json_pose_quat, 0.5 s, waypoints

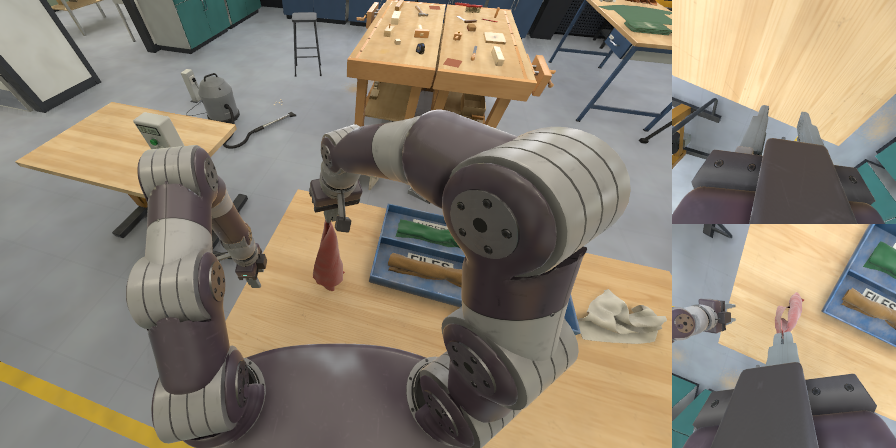R 415 17 1215, 21 12 -97, 31 -95 -6, 2. L 397 250 931, 0 0 -100, -100 0 0, 43. Base. Head 0 52. Camera 19 5 1689, 61 0 -79, 0 -100 0
{"right": {"position": [0.415, 0.017, 1.215], "rotation": [0.046, -0.981, -0.151, -0.115], "gripper": 0.002}, "left": {"position": [0.397, 0.250, 0.931], "rotation": [0.002, 0.708, -0.707, 0.001], "gripper": 0.043}, "base": [0.000, 0.000, 0.000], "head": [0.000, 0.909]}

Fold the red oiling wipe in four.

{"right": {"position": [0.413, 0.014, 1.216], "rotation": [0.047, -0.981, -0.150, -0.116], "gripper": 0.000}, "left": {"position": [0.396, 0.248, 0.932], "rotation": [0.001, 0.708, -0.707, 0.000]}, "base": [-0.031, -0.065, -0.041]}
